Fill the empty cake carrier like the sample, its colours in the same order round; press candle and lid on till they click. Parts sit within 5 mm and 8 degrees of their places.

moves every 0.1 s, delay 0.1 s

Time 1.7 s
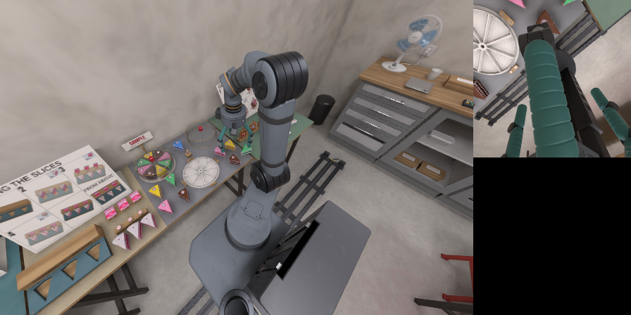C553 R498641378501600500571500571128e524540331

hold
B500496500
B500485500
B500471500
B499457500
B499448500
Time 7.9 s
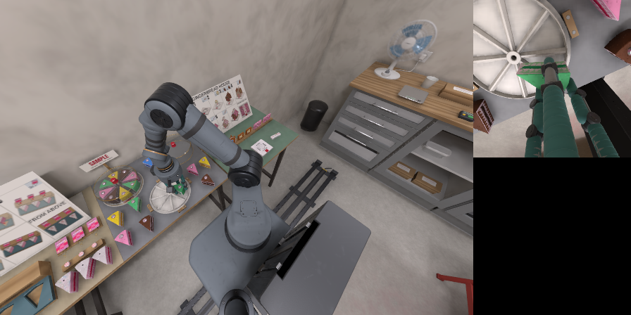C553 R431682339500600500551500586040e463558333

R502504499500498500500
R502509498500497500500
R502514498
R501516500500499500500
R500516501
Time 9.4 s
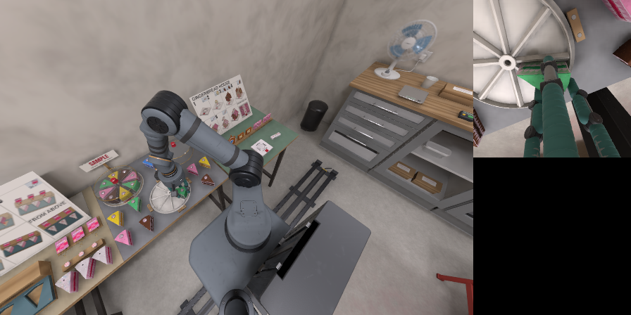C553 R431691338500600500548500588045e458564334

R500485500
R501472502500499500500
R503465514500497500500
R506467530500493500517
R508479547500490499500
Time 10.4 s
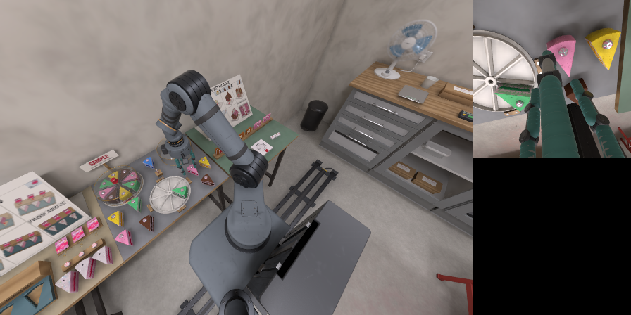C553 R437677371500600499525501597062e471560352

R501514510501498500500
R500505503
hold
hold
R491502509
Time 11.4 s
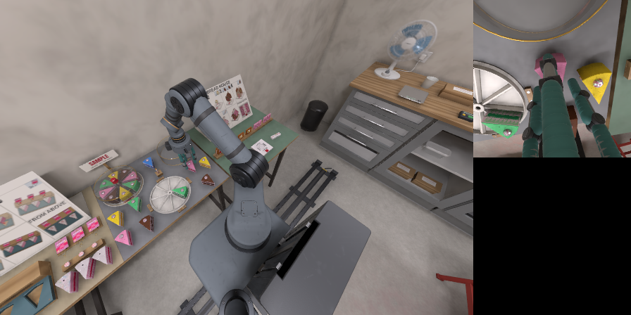C553 R433687379500600499523500597051e466569358

R499511500
R500506500501500500480
hold
hold
hold
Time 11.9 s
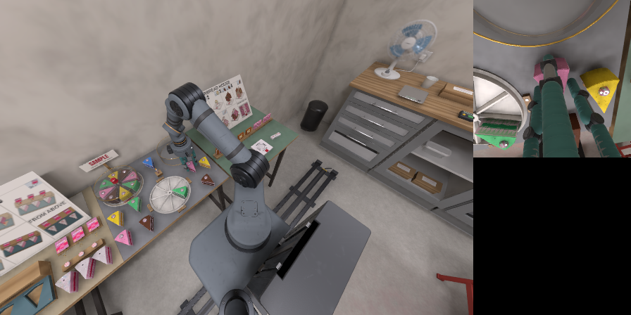C553 R433691379500600500523500597042e465571358

hold
hold
R500498500
R500484500500502500500
R500469499499507500500
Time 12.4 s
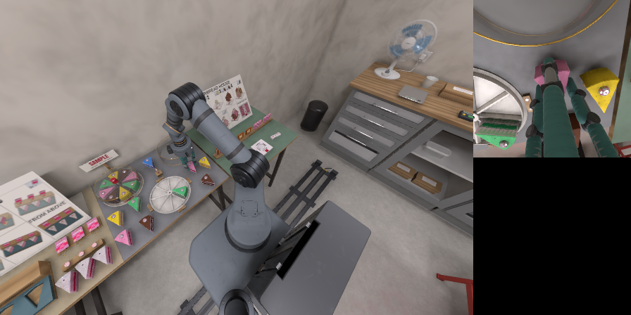C553 R433690379500600500523500597040e466569358

R498462493499524500500
R497465486499542500500
R494477476499552499500
R491490468499553499500
R489497465500554500500
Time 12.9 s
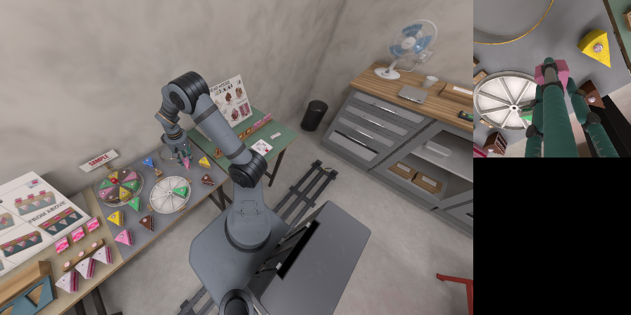C553 R431674370500600500583500556040e468559349

R489500464499554500500
R490505463499552500500
R491512465499547500500e489502484
R493521476499530500500e487510492
R497527488499512500500e485515500
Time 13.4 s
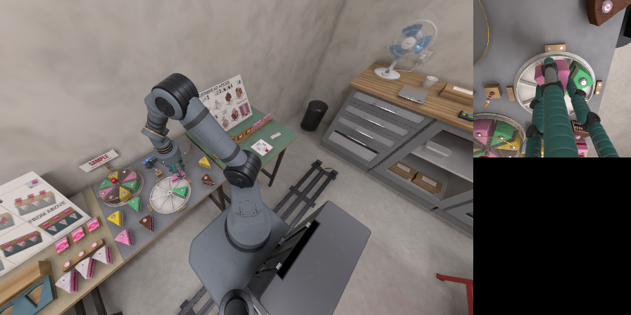C553 R426679353500600500597500475040e462559341

R499519497
hold
R500500500
hold
R500500500500501500500
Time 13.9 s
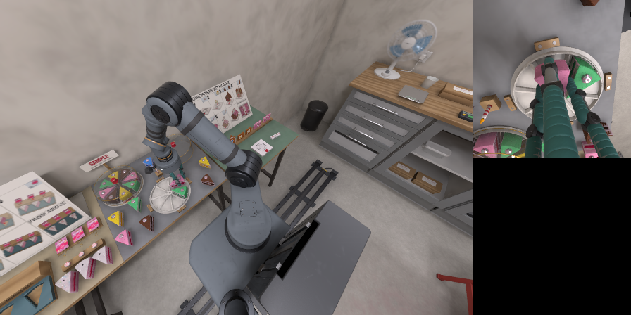C553 R426684352500600500596500474040e459562341

R500502499500502500500
R500505498500503500500
R500509499
R500512500
R500513500
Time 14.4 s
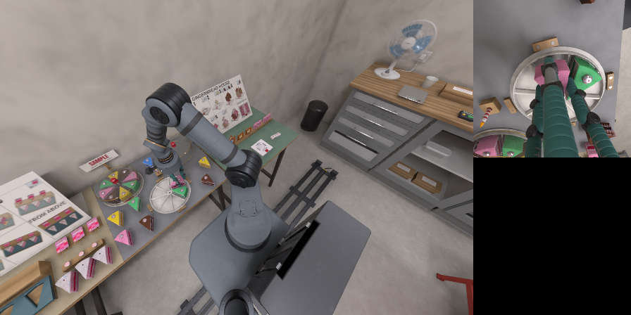C553 R426687351500600500596500471040e458564342

R500510500
R500505500
hold
hold
R500501500500500500510
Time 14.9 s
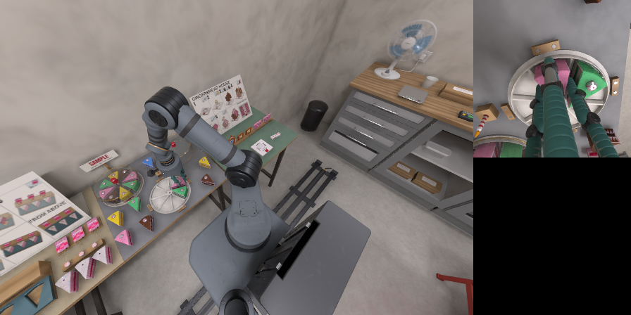C553 R426690351500600500596500471040e456566342

R500501500500500500505
hold
hold
R500492500
R500480500
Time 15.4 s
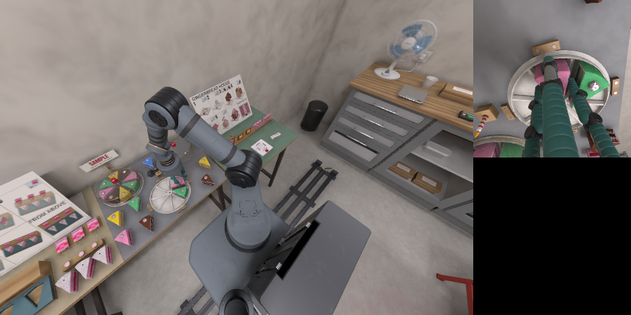C553 R426689351500600500596500471045e457565342

R504469505500502500500
R512464514500504500500
R521470526500508500517
R530485538500513500500
R535497545500516499500
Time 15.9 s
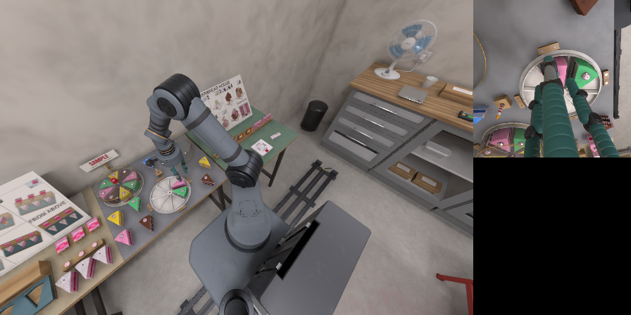C553 R433675362499600500591501459052e470556345

R536501547500517499500
R535502546500516500500
R534505544500516500500
R527511535501513500500
R516519522501507499500
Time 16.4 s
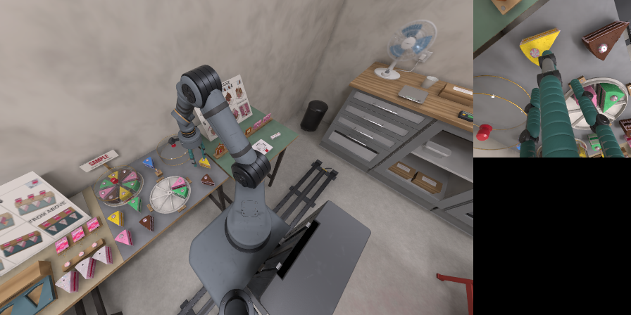C553 R451677385499600499576500435062e480559358

R506517510501503499500
R502509503
hold
hold
hold
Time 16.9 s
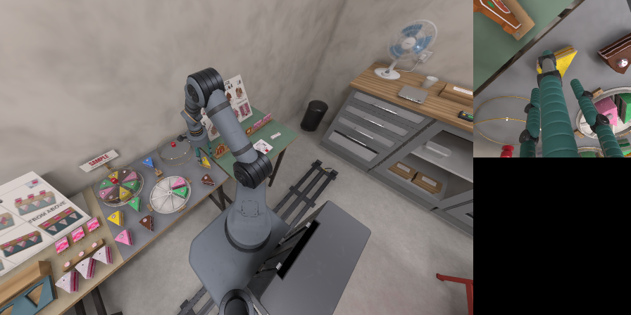C553 R453682388500600500574500433062e480561361

hold
hold
R499500499
hold
R499500500
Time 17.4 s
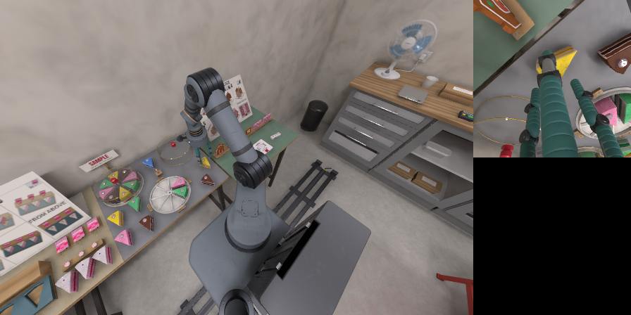C553 R453682387500600500574500433062e480561361

hold
hold
R500509499500498500489
R500517499500497500500
R500520499500498500500e496514506
R500518500
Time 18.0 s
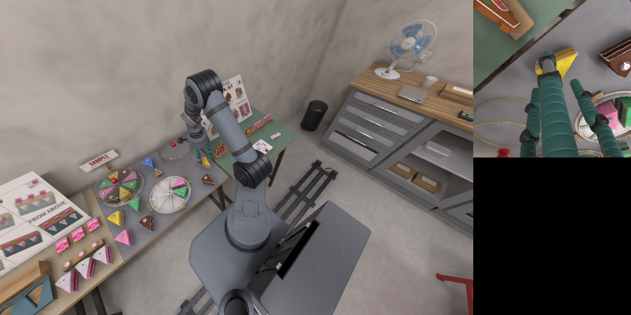C553 R452687387500600500576500435054e478565363

R501512500
R500506500500500501480
hold
hold
hold
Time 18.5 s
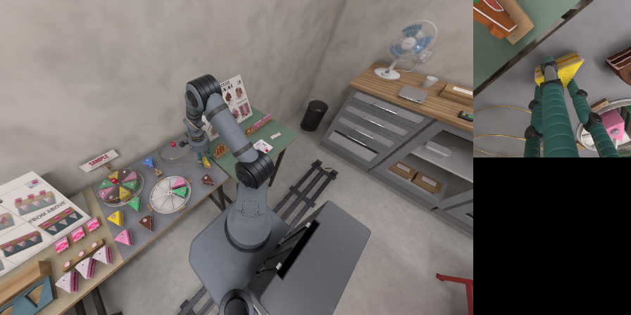C553 R453691387500600500576500435040e477568364

hold
hold
R500498500
R500484500500499500500
R499469498500495500500
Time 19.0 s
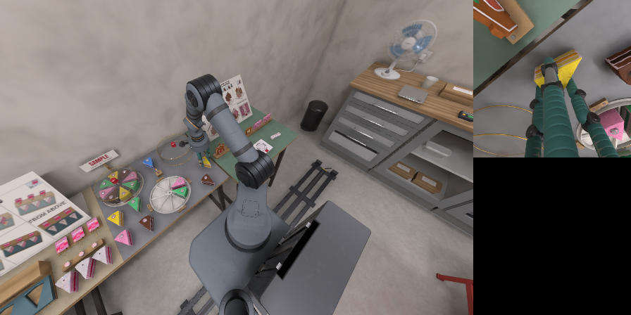C553 R453689387499600500576501436040e479566363

R496461490500480499500
R492463480500463499500
R487476472500452499500
R484490466500447499500
R483499464500447499500
